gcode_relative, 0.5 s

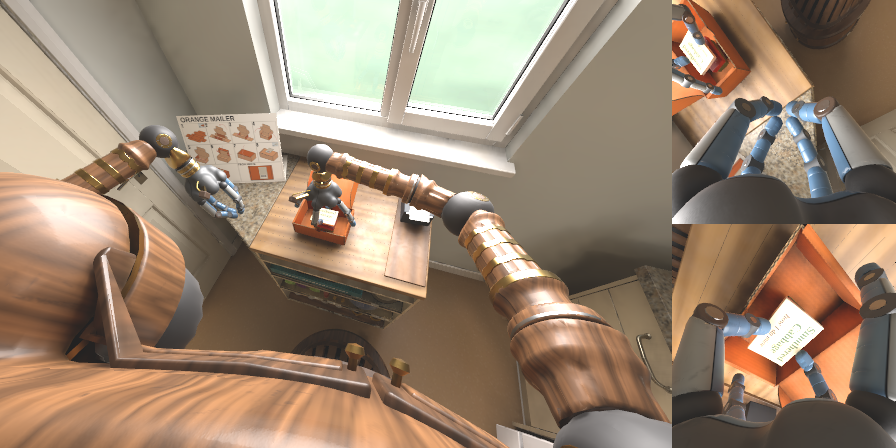R 586 222 83, 0 0 -100, 100 -8 0, 57, tips 0 -38 170, 121 0 174, 1 39 171, -121 0 175. L 446 499 180, 0 -42 -91, -100 -8 4, 15, tips 0 18 179, 17 0 179, 0 -17 179, -17 0 179. Base. Camera 103 26 816, 52 16 -84, 30 -96 0

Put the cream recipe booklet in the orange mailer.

T1 G91 G1 X-0.1 Y-0.3 Z-23.1 A0.0 B0.0 C0.0 S41.5
T1 M100 (middle) -1.6 0.0 0.0
T2 G91 G1 X-0.4 Y0.0 Z0.2 A0.0 B0.0 C0.0 S15.4
